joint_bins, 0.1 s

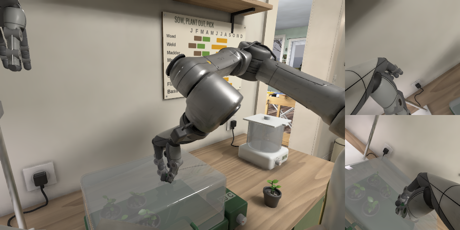R joints 110 31 -72 119 -107 93 -75, 429 81 202, 5 0 -100, 99 13 5, 4, tips 17 40 134, 25 54 135, 7 66 136, -11 55 132. L joints 100 79 -52 104 92 -97 49, 603 329 468, 0 0 -100, -100 0 0, 104, tips 9 10 133, 25 -112 135, 6 -113 135, -11 -113 131. Torso joints 686. Camera 85 303 467, 79 -55 -26, -57 -82 -1

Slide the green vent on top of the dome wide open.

131 130 131 126 133 129 124 13 128 128 128 128 128 128 128 129 128 128 128 128 128 128 128 128 128 128 128 255 128 128 128 128 128 128 128 128 128 128 128 128 128
